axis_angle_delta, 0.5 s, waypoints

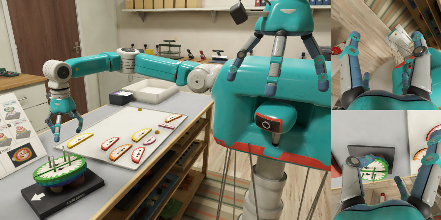R 337 -666 186, 0 -1 -100, -53 85 -1, 65, tips 0 -39 123, 96 0 108, 0 39 123, -96 0 108. L 418 -18 457, 0 0 -100, 0 -100 0, 126, tips 0 73 123, 73 0 123, 0 -73 123, -73 0 123. Base. Camera 865 -5 550, -84 -42 -35, -45 89 1

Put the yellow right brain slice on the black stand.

right position: -6.2 -5.4 -2.0; rotation: 0.00 0.01 1.00 50.0; gripper: 6.5; thumb: 0.0 0.0 0.0; index: -0.1 0.0 0.1; middle: 0.0 0.0 0.0; ring: 0.0 0.0 0.0
left position: 0.0 0.0 0.0; rotation: 0.53 -0.74 0.42 0.2
base: 0.0 0.0 0.0
